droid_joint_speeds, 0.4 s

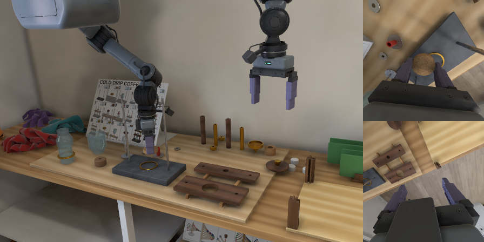R joints -22 107 -11 123 -54 -3 123, 303 -462 347, 0 0 -100, 0 -100 0, 94. L joints 49 15 -107 88 -60 -39 -63, 267 36 97, 0 1 -100, -66 -75 0, 55. Torso joints 735. Base. Camera -488 -912 611, 66 67 -33, 70 -72 -7

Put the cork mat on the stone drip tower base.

[0.00, 0.00, 0.00, 0.00, 0.00, 0.00, 0.00, 0.00, -0.09, -0.14, -0.08, -0.04, 0.03, -0.09, -0.04, 0.52, 0.000, 0.000, 0.000, 0.000]
